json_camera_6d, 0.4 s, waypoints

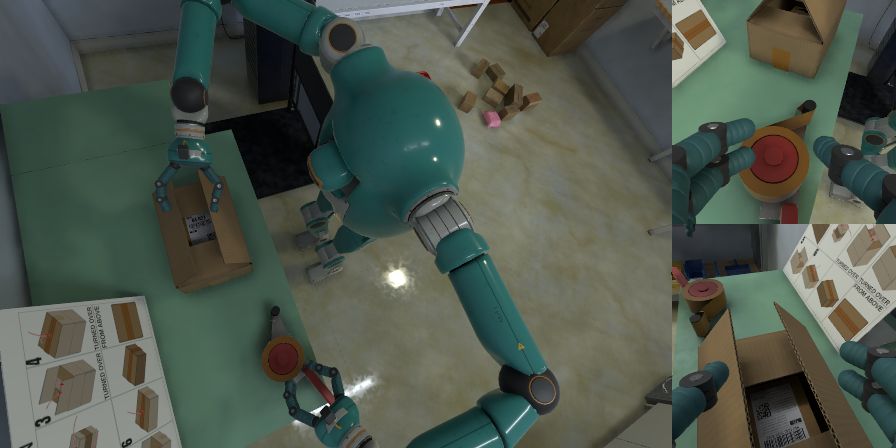R -329 -42 713, -7 98 18, -95 -2 -31, 80, tips 0 -49 145, 12 48 146, -12 48 146. L -70 330 673, -65 -42 63, 72 -61 34, 42, tips 0 30 146, 12 -29 147, -12 -29 147. Base. Camera 931, 21 -33 -92
{"right": {"position": [-0.329, -0.042, 0.713], "rotation": [0.300, 0.192, -0.935, -0.951, -0.016, -0.308], "gripper": 0.080, "thumb": [0.000, -0.049, 0.145], "index": [0.012, 0.048, 0.146], "middle": [-0.012, 0.048, 0.146]}, "left": {"position": [-0.070, 0.330, 0.673], "rotation": [-0.242, -0.675, -0.697, 0.721, -0.606, 0.336], "gripper": 0.042, "thumb": [0.000, 0.030, 0.146], "index": [0.012, -0.029, 0.147], "middle": [-0.012, -0.029, 0.147]}, "base": [0.000, 0.000, 0.000]}

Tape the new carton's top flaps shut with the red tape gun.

{"right": {"position": [-0.315, 0.025, 0.744], "rotation": [0.249, 0.201, -0.948, -0.954, -0.120, -0.276], "gripper": 0.080, "thumb": [0.000, -0.049, 0.145], "index": [0.012, 0.048, 0.146], "middle": [-0.012, 0.048, 0.146]}, "left": {"position": [-0.028, 0.387, 0.713], "rotation": [-0.160, -0.681, -0.715, 0.734, -0.566, 0.375], "gripper": 0.042, "thumb": [0.000, 0.031, 0.146], "index": [0.012, -0.029, 0.147], "middle": [-0.012, -0.029, 0.147]}, "base": [0.000, 0.000, 0.000]}
